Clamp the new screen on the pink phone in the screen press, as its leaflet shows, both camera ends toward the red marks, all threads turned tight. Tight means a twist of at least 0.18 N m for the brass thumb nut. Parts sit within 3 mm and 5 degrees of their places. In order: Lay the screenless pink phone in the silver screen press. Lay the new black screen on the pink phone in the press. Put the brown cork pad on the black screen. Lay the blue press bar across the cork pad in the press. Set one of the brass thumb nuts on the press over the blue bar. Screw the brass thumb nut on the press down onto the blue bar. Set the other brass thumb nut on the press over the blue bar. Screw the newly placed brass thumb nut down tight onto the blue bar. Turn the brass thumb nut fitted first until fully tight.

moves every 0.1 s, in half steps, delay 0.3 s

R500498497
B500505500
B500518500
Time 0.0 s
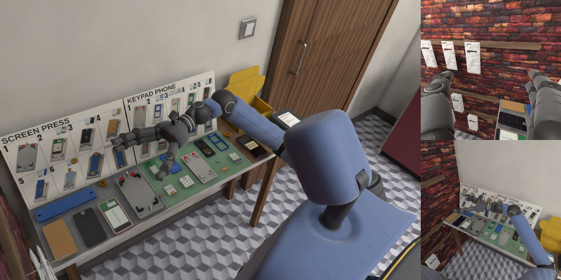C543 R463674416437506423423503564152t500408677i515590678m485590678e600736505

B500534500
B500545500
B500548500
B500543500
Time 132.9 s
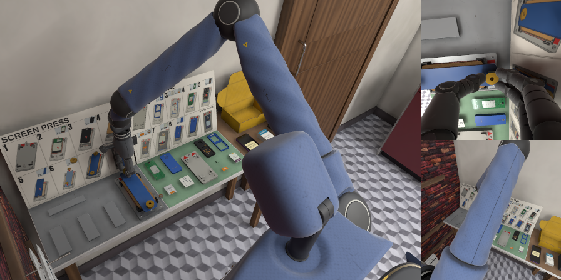C543 R439745467500600500452500588018t500478676i515519678m485520678e524583459

R498496499500604500500
R498496499501606498500
R497496497501606498500
R497496500501606498500
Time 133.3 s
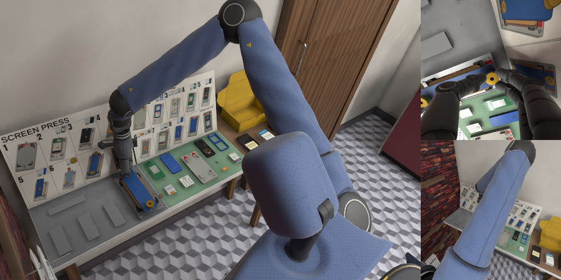C543 R438745467499600499497501600017t500479676i515518678m485520678e530593471

R497496500502604501500
R498496499503604500500
R500496500500606500500
R500496500500606500500e509540524
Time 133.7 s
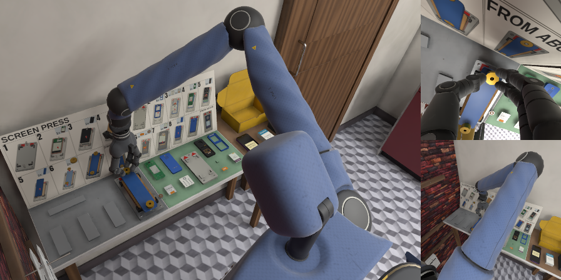C543 R438745467500600500568500574017t500479676i515518678m485520678e533602478

R500496500501604498500
R500496500501604498500
R501496498500604500500e507538522
R501496498500602500500
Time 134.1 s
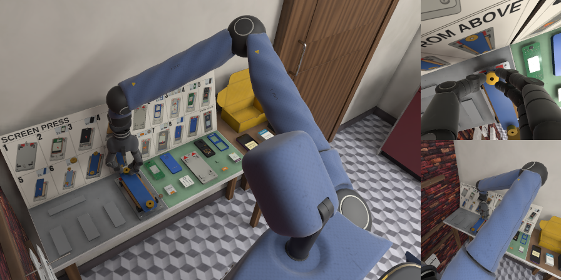C543 R438746468499600500600501505017t500479676i515518678m485520678e536610484

R501496498501600498500
R501496498501600498500e505534515
R501496498500600500500
R501496498500600500500
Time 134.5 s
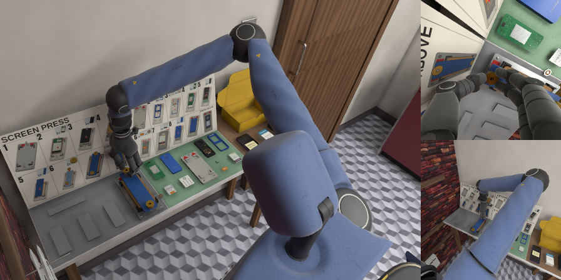C543 R438746468499600500576500435017t500480676i515518678m485520678e538617488

R503496497501600498500e502534513
R501496496501602498500
R501496496500600500500e504530511
R500496497500600500500
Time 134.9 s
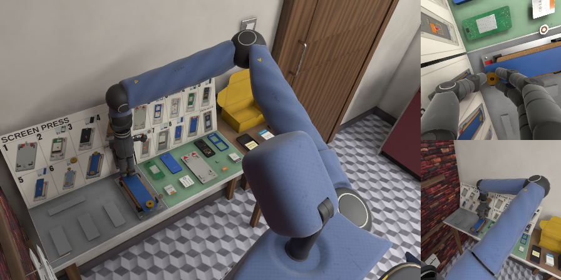C543 R439746468499600500513500401017t500480676i515518678m485520678e540624491

R500496497500600500500
R498496496500600500500e501530508
R498496496500600500500
R498496496500600500500
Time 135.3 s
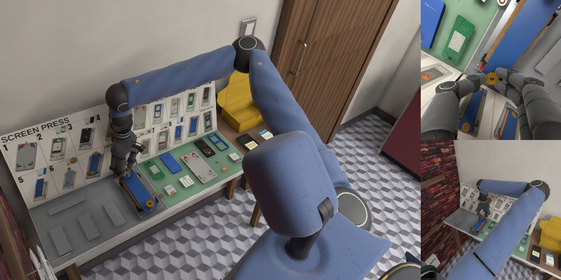C543 R439746468500600500443500418017t500480676i515518678m485520678e541630494

R498496496500602500500e499528507
R498496496500602500500
R497496497500600500500
R497496497500598500500e500526506
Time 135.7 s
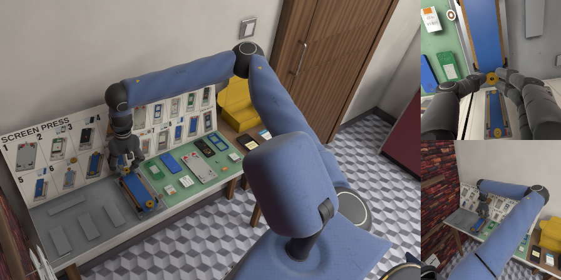C543 R439746467500600500403500478017t500480676i515518678m485519678e541636495

R497496497500594500500e500500500
R497496497500590500500e498484496
R497496497502564501500
R498496499502528501500
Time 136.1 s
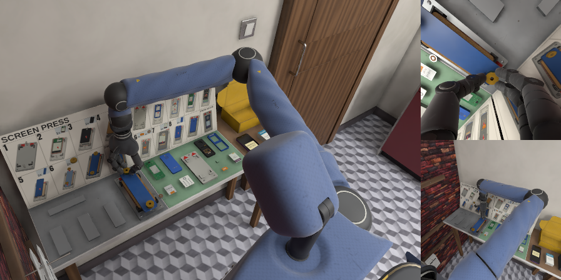C543 R439746467500600500412500548017t500479676i515518678m485519678e541639496

hold
R498496499500500500500
Rt500513495i500491497m500489496
R498496499500498500500t500506498i500496498m500495498e497492497
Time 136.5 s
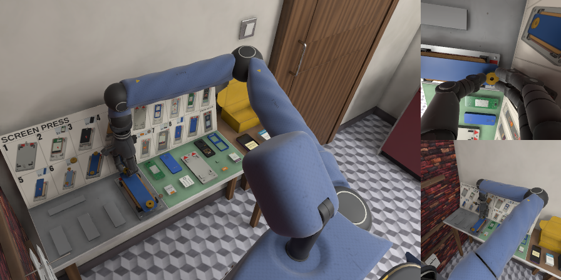C543 R439746467499600500436499577017t500479676i515518678m485519678e541638496

R498496499500494500500t500499500i500501500m500501500e497480495
R498496499500470500500t500498500i500502500m500502500e496462489
R500496500500436500500t500498500i500503500m500503500
R501496498500414500500t500497500i500504500m500504500e498470490
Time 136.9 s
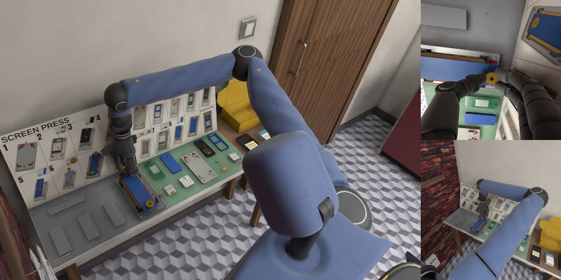C543 R439746467500600500435500576018t500478676i515518678m485519678e541635495

R503498500500406500500i500504500m500504500
R502496501500402500500t500498499e499472492
R501496498500400500500i500502500m500502500
R500498497500400500500t500499500i500502500e495474490
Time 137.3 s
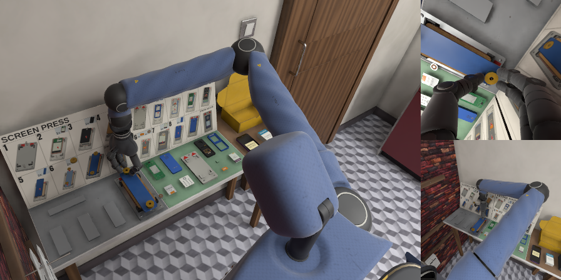C543 R439746467500600500405500530026t500474677i515522678m485523678e540628493

R498498499500400500500
R498498499500400500500e495472488
R500498500500402500500e498486493
R498496499500408500500
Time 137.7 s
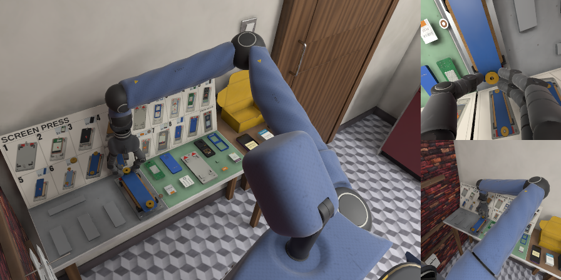C543 R439746468500600500409500458029t500473676i515525678m485525678e539622490

R498496499500410500500
R497496497500406500500e492476488
R497496497500402500500
R498498496500400500500e489472482
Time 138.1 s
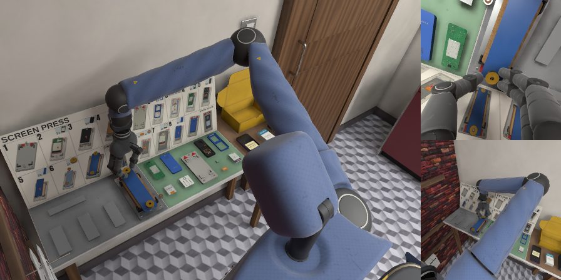C543 R439746468500600500457500410030t500473676i515525678m485525678e538618488

R500498497500400500500
R497496497499398502500e489468479
R497496497499396502500
R498496496502396501500
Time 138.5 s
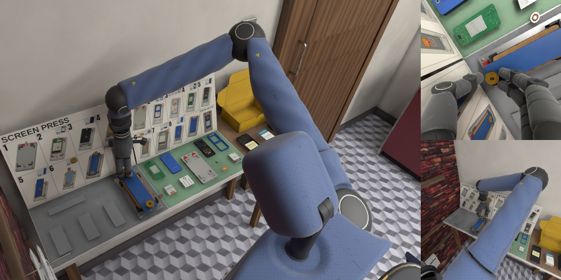C543 R438746468500600500528500404030t500473676i515525678m485525678e536611484

R500498494502394501500e484468476
R498496496500394500500
R498496496500396500500e483468471
R501498496500396500500
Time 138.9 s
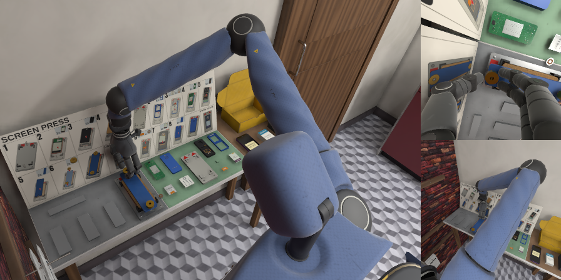C543 R438746468500600500587501451030t500473676i515525678m485525678e534603479

R501498496500396500500
R501496496500394500500e481468467
R501498496500394500500
R501496496499394502500e479470466
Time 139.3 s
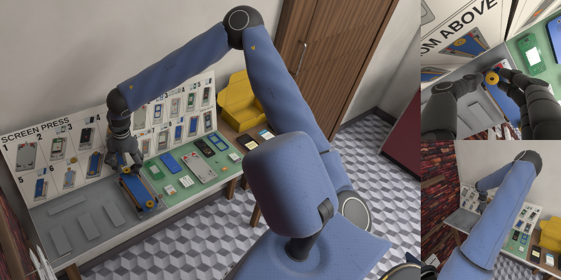C543 R438746467500600500597500525030t500473676i515525678m485525678e530596473

R501498496499396502500
R503496497500398500500
R503498497500400500500
R503496497500402500500t500503500i500497500m500496500e484488478
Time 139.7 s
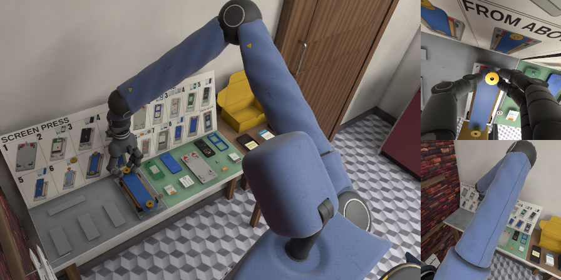C543 R438746467499600500551500586030t500473676i515525678m485525678e526588464

R503498497500404500500t500505500i500496500m500494500e492498493
R501498498500406500500i500496500e499504502
R501496498500428500500t500505500i500496500m500494500
R501496498500466500500t500499500i500496500m500500499e499506504
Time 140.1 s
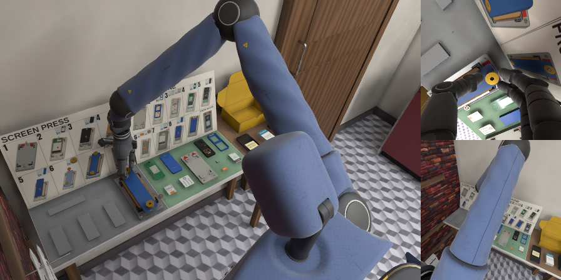C543 R438746467500600500482500598025t500475676i515523678m485523678e524584459

Rt500501500i500500501m500499500
Rt500510496i500493498m500492497
Rt500519493i500487495m500485495
R498498496500528500500
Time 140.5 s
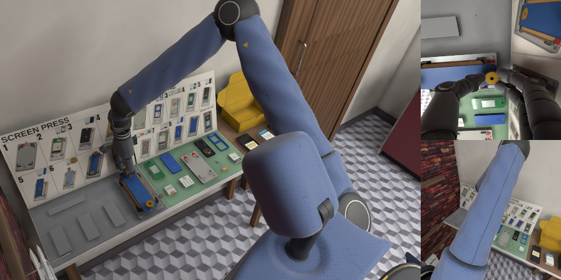C543 R439745467500600500451500587021t500477677i515521678m485520678e524584459

R497498497500570500500i500488495m500486495e519538546
R498498499500598500500t500518493i500487495m500485494
R498498499500608500500t500520491i500486494m500483493
R498496499500610500500t500524489i500483493m500480492
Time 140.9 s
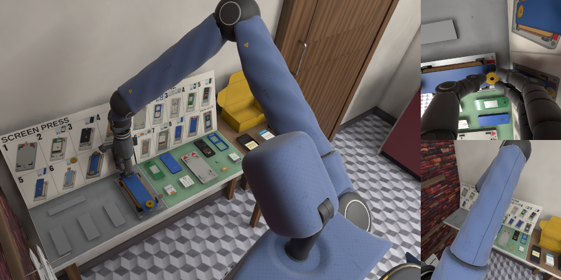C543 R439746467500600500472500596016t500480676i515519677m485518678e526587463

R498496499501608498500
R498496499501606498500e512540532
R498496499501604498500i500484494
R498496499502604501500
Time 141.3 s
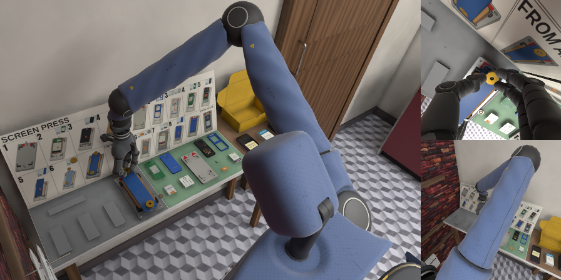C543 R438746467500600500549500587015t500480676i515518677m485517678e531595473

R500496500502604501500e512538529
R500496500500602500500
R501496498501602498500
R501496498501602498500
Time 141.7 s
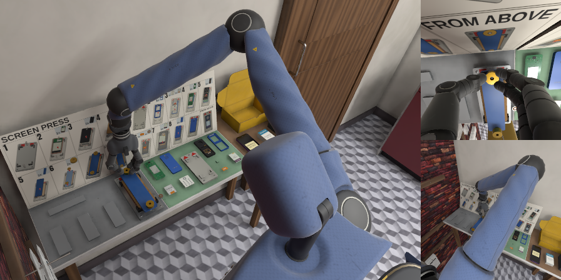C543 R438746467499600500596501529015t500480676i515518677m485517678e534603479

R501496498501602498500e504536520
R501496498500602500500
R501496498500602500500
R501496498498602499500e503538518
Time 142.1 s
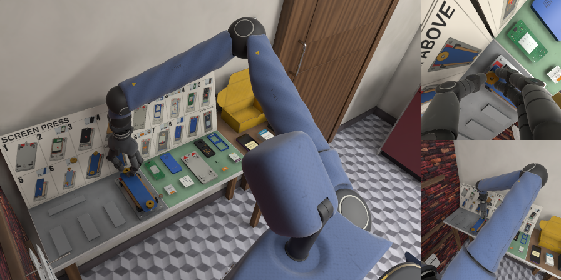C543 R438746468499600500590501456015t500480676i515518677m485517678e536611484

R501496498500602497500
R501496496501604498500
R501496496500604500500e505534515
R501496496500602500500
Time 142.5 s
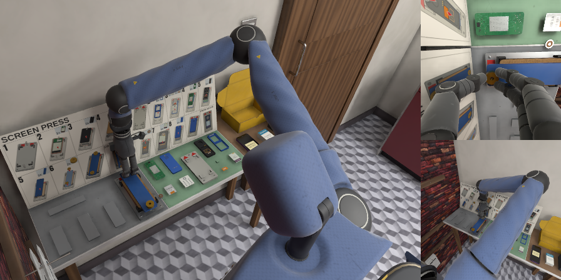C543 R438746468500600500536500407015t500480676i515518677m485518678e538618488

R501496496500602500500
R501496496500600500500e505534512
R501496496500600500500
R498496496500598500500
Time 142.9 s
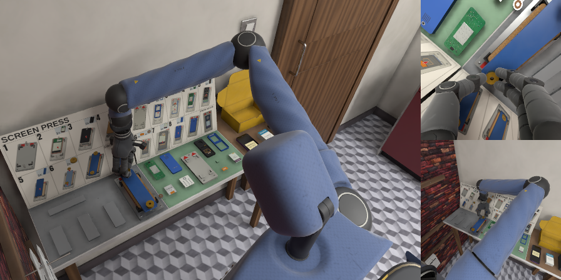C543 R439746468499600500462500407015t500480676i515518677m485518678e540625492

R498496496500598500500e502530510
R498496496500598500500
R498496496500600500500e499528507
R497496497500594500500
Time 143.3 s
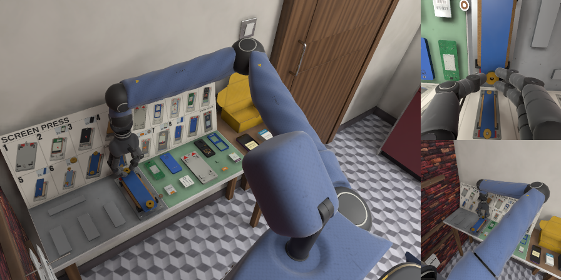C543 R439746468499600500411500455015t500480676i515518677m485518678e541631494

R496498502500560500500i500488495m500476490
R499502504500524500500t500521491i500494498m500474489
Ri500492496m500480492
hold
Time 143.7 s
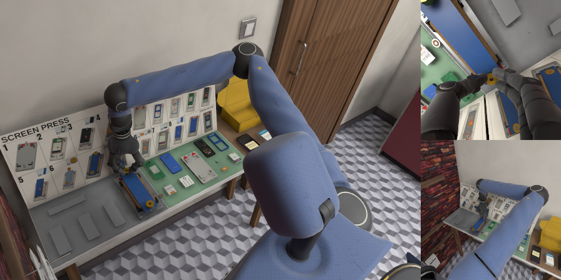C543 R439745466500600500401500513004t500488673i515510675m485518678e541635495

Ri500491496
Rt500509497i500497498m500487495
Rt500496501i500507501m500499499
Rt500486503i500515502m500507500
Rt500484504i500517503m500508501
Rt500482505i500519504m500508501
Rt500483505i500508502m500504501
Rt500494501i500501500m500501500
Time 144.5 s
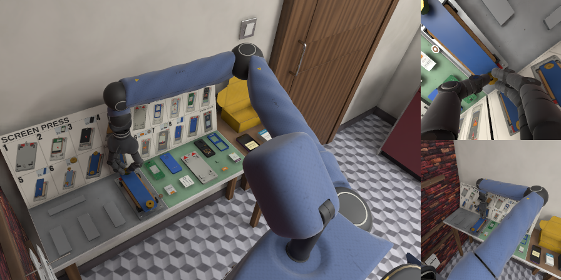C543 R438745467500600500401500515010t500486672i515515675m485521677e541635495

R500496494502494501500t500501500
R500498497502460501500t500505499
R501502498500424500500i500497500m500497500e497482495
R500502500500404500500t500506499i500495500m500495500
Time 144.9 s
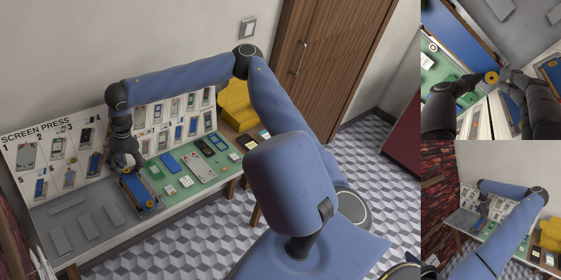C543 R439746468500600500401500516036t500468677i515527678m485526678e541635495

R500498500500402500500t500506500i500495500m500495500
R500496497500426500500i500495500m500495500e495484493
R500496497500464500500t500505500i500495500m500495500
Rt500502500i500495500m500499500
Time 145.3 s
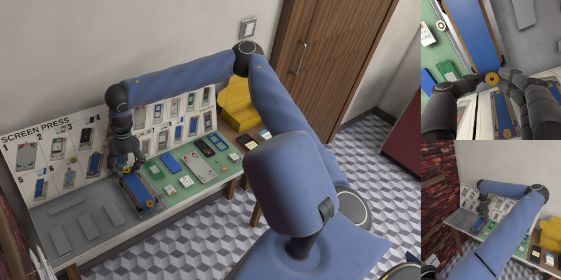C543 R439746468499600500408500462027t500474677i515523678m485523678e541631494

Ri500499500m500499500
Rt500511496i500493497m500492497
R500498497500526500500t500520492i500486494m500484494
R498498496500564500500
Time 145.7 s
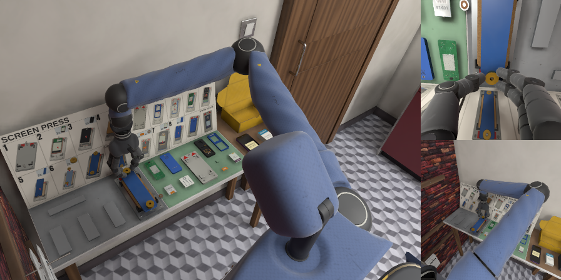C543 R439746468500600500420500440020t500477677i515520679m485520679e541629493

R498498496500572500500t500521491i500484494m500484494e496522505
R498496496501544498500t500523490i500484494m500483494
Rt500524489m500482493
Rm500481492
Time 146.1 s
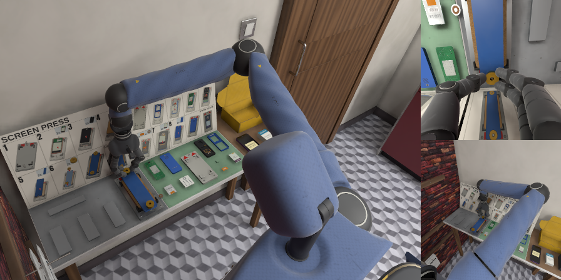C543 R439747467500600500406499465016t500479676i515517677m485518678e541632494

Ri500486494
R498496499502522501500
R498496499502560501500
R497496500500578500500
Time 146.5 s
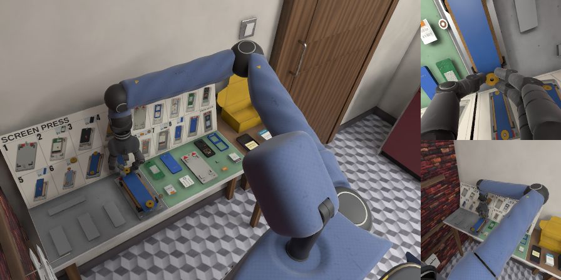C543 R439747467500600500403500475016t500479676i515516677m485519678e540632494

R497496503500554500500i500489495m500478491
Ri500493497m500476491
hold
R499496507
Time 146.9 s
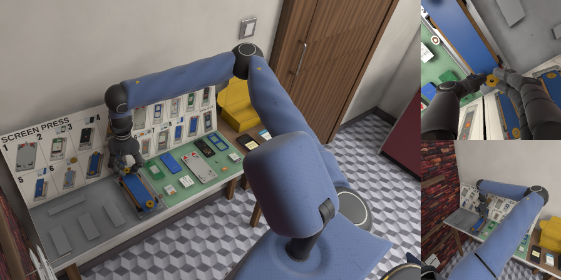C543 R439747466500600500401500512014t500480676i515511676m485522678e541636495

Rt500516493i500497498m500483494
Rt500504499i500499500m500496499
Rt500499500i500501500m500501500
Rt500498500i500503500m500502500
Rt500497500i500504500m500503500
Rt500495500i500509500m500505500
Rt500493500i500516502m500506500
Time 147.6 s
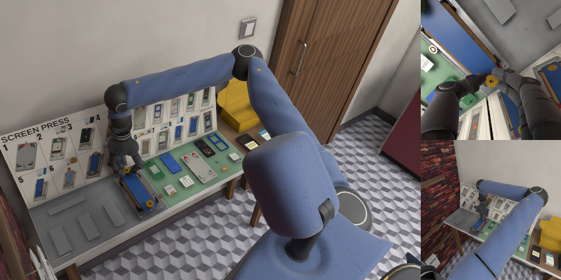C543 R439747466500600500401500515017t500478677i515511676m485524678e541636495

Rt500492500i500518502m500502500
Rt500497500i500515502
Ri500505501
R500492494i500499500e500488497
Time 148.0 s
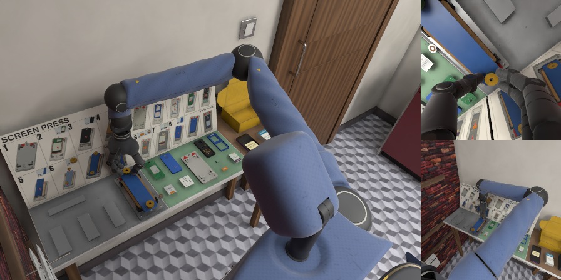C543 R439747468500600500401500516033t500471677i515525677m485529678e541636495

R500476494t500501500i500496500e496462489
R505462494502496501500t500499500i500498500m500501500e503438484
R522460490508484507500e526420486
R536466483514468512500t500499500e543432493
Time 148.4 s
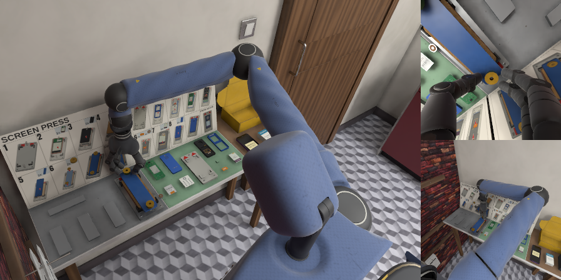C543 R439745467500600500401500516035t500470677i515529678m485528678e541632494

R534474477522446517500e554454502
R524482473528430522500e557472508
R518486470533424523500e558496516
R519486469535422518500
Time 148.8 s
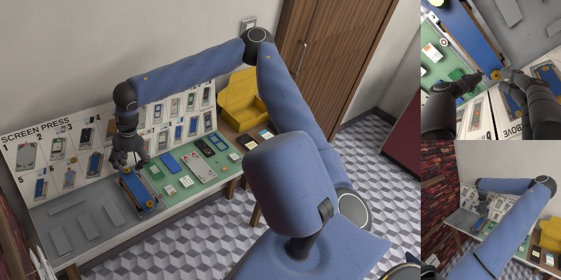C543 R444738465491599509401491492036t500470677i515528678m485529678e549618492

R521488467539420513500
R519488466543418509500
R520490465546416503500e530490502
R519492466546416496500e521488500
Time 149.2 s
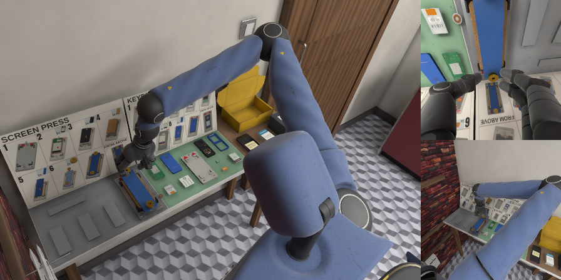C543 R448735459468592522423488437036t500470677i515528678m485529678e559615495

R520494465547414486500e514486499
R520496465547414480500e505488497
R520498465546414474500e498486493
R520498465546412471500e494482489
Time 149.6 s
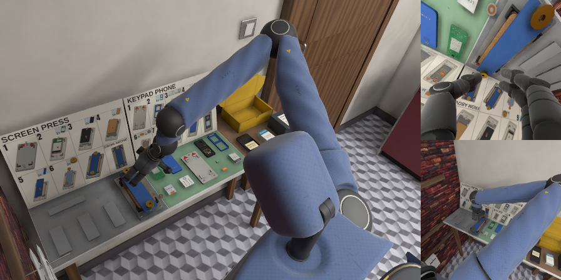C543 R452734453454585528475518405036t500470677i515528678m485529678e562612494

R518500465548412470500e491480489
R519500463545414470500e489484491
R518502465539416468500e497490495
R518502468533416465500e503490497
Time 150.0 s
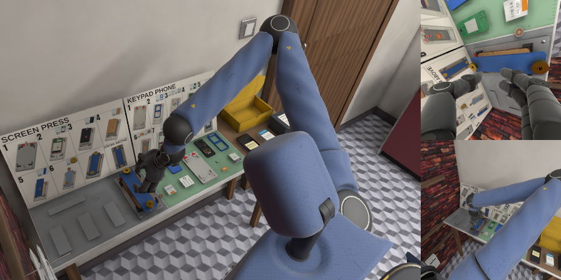C543 R456734446453584527540548422036t500470677i515528678m485529678e560607491

R515504471526416461500e501490496
R515506471520418459500e495490493
R512510471513420458500e491496495
R512510471507420458500e487496494
